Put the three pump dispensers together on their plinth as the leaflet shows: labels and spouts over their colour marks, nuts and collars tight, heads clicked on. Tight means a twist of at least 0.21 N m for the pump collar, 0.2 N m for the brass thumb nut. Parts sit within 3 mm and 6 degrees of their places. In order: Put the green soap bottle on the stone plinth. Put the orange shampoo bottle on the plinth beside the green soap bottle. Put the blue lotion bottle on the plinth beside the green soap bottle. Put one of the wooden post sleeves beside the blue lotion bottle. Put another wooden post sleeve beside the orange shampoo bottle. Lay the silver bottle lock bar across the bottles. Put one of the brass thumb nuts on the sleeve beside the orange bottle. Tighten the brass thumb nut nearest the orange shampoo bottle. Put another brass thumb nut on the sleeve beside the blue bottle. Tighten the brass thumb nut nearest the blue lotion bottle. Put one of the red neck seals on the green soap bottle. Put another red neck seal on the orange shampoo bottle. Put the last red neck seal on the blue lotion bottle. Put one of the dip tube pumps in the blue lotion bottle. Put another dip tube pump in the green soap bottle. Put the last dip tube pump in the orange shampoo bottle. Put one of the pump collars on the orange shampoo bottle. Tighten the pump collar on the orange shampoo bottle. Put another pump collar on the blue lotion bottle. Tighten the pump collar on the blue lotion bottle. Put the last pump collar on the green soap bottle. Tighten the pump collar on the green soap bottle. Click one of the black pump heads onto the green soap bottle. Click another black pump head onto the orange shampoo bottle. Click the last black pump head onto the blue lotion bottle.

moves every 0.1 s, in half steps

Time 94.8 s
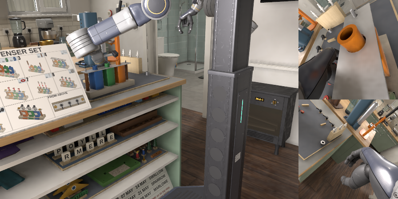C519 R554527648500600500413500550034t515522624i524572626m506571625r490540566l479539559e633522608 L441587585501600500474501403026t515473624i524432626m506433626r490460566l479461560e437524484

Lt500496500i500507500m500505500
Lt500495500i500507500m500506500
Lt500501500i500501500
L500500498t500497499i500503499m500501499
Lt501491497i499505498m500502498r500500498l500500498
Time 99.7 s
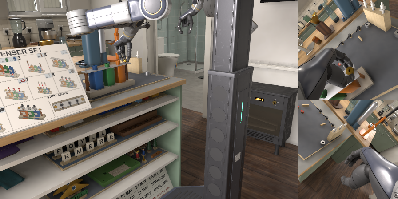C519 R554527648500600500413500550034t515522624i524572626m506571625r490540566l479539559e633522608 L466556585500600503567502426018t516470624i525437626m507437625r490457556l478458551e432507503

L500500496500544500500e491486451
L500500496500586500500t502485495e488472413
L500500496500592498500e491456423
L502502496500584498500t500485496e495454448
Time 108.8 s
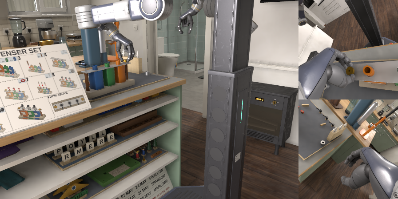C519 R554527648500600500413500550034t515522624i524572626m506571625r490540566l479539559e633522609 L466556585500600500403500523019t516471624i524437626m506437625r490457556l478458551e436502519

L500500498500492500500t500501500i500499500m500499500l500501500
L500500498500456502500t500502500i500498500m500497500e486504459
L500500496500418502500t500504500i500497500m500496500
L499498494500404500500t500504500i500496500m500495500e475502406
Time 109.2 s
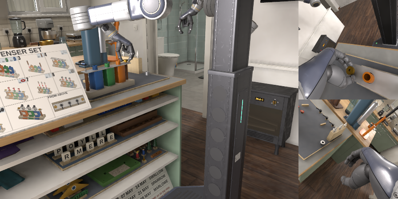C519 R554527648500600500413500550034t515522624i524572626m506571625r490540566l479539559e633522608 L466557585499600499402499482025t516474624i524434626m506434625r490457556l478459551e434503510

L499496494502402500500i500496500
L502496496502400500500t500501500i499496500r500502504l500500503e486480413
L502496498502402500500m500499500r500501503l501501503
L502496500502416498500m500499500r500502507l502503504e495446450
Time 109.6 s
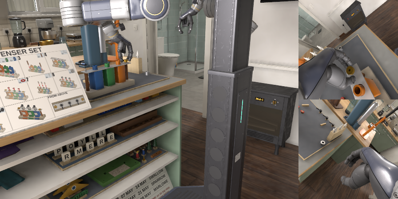C519 R554527648500600500413500550034t515522624i524572626m506571625r490540566l479539559e633522609 L466556585499600499438499421031t515476624i524430626m506431625r490459559l478460554e430498493

L502498500502428498500l501501505
L502500498500434500500r500500504e504420496
L502500496500440500500r500500502e509408511
L502498496500444500500r500500502l500500502
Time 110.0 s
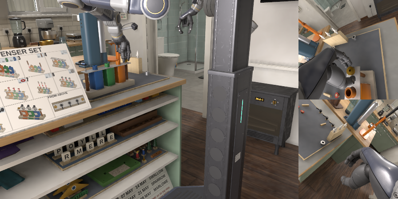C519 R554527648500600500413500550034t515522624i524572626m506571625r490540566l479539559e633522608 L466556585500600499481499402031t515476624i523430626m506430625r490459564l478460558e431481491

L502498496500444500500
L502500498500440500500
L500500500502432500500
L500498500502426500500l501500500e500520544
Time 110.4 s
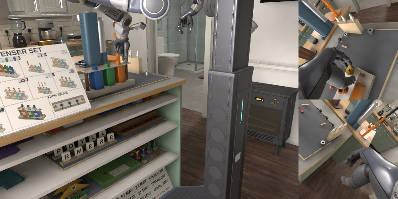C519 R554527648500600500413500550034t515522624i524572626m506571625r490540566l479539559e633522608 L466556585501600500528500404031t515476624i523430626m506430625r490460566l478461560e432476496

L500496500500418502500
L500498498500408502500e512520587
L502500500500400500500
L500500500500400500500e532522603
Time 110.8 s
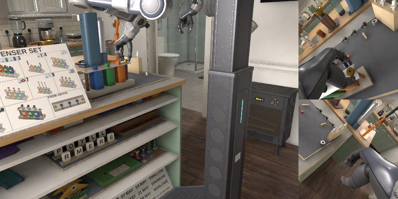C519 R554527648500600500413500550034t515522624i524572626m506571625r490540566l479539559e633522608 L466556585501600501583500444031t515476624i523430626m506430625r490460566l479461559e435481513

L502502496498400502500
L502502496498400502500t500498500i500505499m500502500e538530587
L501504494498400500500t500495500i500507499m500504500e541510574
L501502494498402498500m500504500e544490564
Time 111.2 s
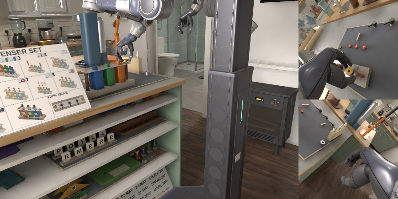C519 R554527648500600500413500550034t515522624i524572626m506571625r490540566l479539559e633522608 L466557585500600501599500514024t516473624i523435625m506433625r490460566l479461559e443485531

L502500496498434500500t499496500i500504500m500504500
L502498498498474500500t500499500i500499500m499500500
Lt501489497i499504499m500505498r500500499l500500499
L500500496500502500500t502481493i499509497m500509496r500500497l500500497
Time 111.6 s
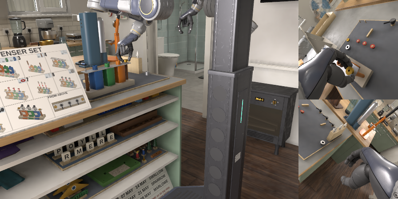C519 R554527648500600500413500550034t515522624i524572626m506571625r490540566l479539559e633522608 L466557585500600500594500534019t515470624i523437625m506435625r490460565l479461559e447485536

L500500496500534500500t501486496i499507498m500507498l501500497
L500500496500576500500t501485495i499507498m499507498r500500497e476474462
L498498496502598500500r500500497l501499498
L497500494500602500500t500484495i499507498m500507497l500500498e465466429
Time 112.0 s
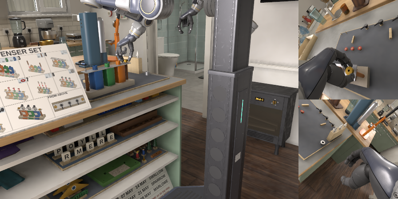C519 R555527648500600500413500550034t515522624i524572626m506571625r490540566l479539559e633522608 L466557585500600500598500479017t517469624i523438625m505436624r490460561l479460556e442480529

L498500496500602500500t500482494i499508498m500507497r500500497l500500498e466466417
L498500496500602498500t499481493i499508497m500507497r500499497l500500498
L498500496500602498500l500499498e470478398
L498500496500600500500t499482494r500499497l500499498
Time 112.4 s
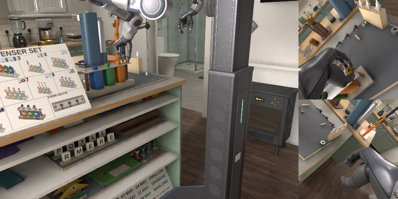C519 R554527648500600500413500550034t515522624i524572626m506571625r490540566l479539559e633522608 L466557585500600499556499417017t517469623i523438624m506436624r490459558l478460553e435474509

L498500496502588500500e491476425
L498500496502570498500e494490442
L498500496500560498500t498483494r500499499l500499499e494504456
L498500498500558498500e495508468
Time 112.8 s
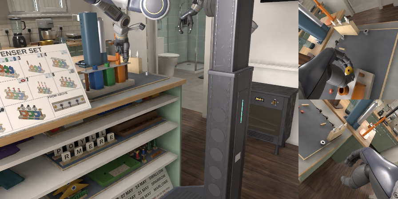C519 R554527648500600500413500550034t515522624i524572626m506571625r490540566l479539559e633522608 L466557584500600499506499400017t517468623i523438624m506436624r490458557l478459552e434472497

L498500498502554498500
L496500498502550500500e490534479
L496500500500550500500t498482494m500508497r500499499
L496500500500554498500
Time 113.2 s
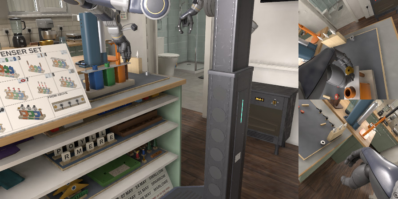C519 R554527648500600500413500550034t515522624i524572626m506571625r490540566l479539559e633522608 L466557584499600499467499406017t516468624i523438624m506436624r490457556l478458551e432478492

L498500500500564498500
L498500500502572498500
L498500500500580498500e499568532
L498500500500592498500
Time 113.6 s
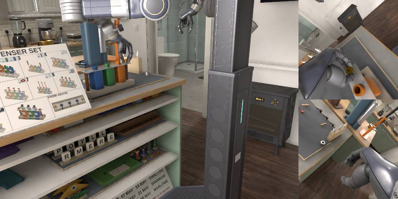C519 R554527647500600500413500550034t515522624i524572626m506571625r490540566l479539559e633522609 L466557584499600500422499438017t516468624i523438624m506436624r490457556l478458551e430495494

L500500500500600498500e512534583
L500500502500602498500
L500500502498602500500e528504606
L502500500498602500500e534494607
